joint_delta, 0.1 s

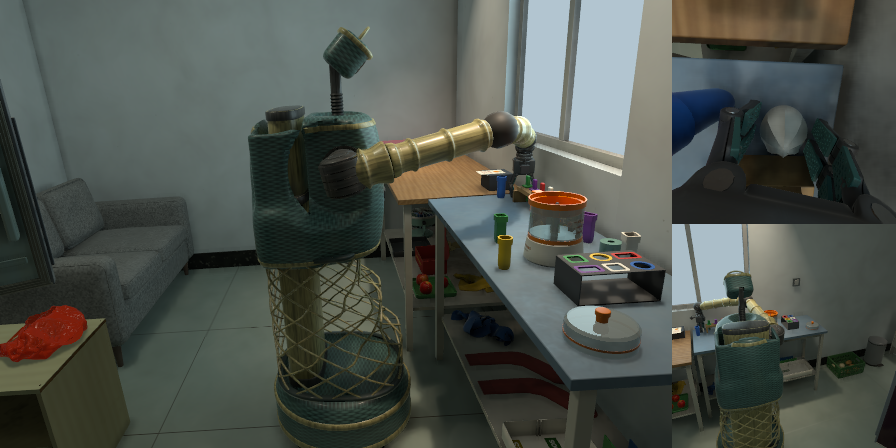R joints 102 -9 70 62 112 75 -14, 787 327 24, 1 4 -100, 99 -17 0, 68. Torso joints 505. Base. Camera 168 -1615 547, -9 95 -31, 100 7 -6

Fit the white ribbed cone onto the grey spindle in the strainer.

R500500500500500500500460 B500500500
